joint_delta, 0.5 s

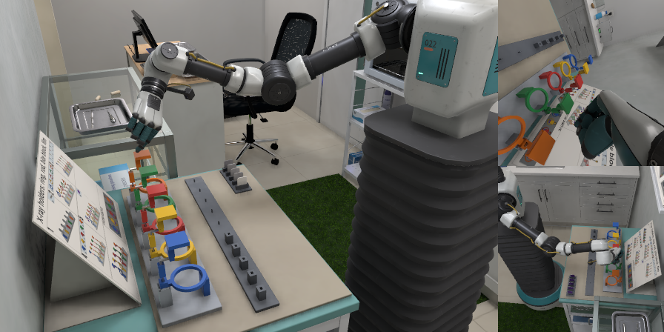R joints 53 29 58 59 -85 -102, 649 -402 221, 55 -10 -83, 17 99 0, 0, tips 21 44 81, 17 47 124, 6 44 74, -10 41 66, -22 39 60. Torso joints 448. Base. Camera 916 563 686, -46 -75 -48, -85 53 -1

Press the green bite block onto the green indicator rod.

R494444475452519517500t501501501i500500500m501500500r500500501l500500500 B500500500
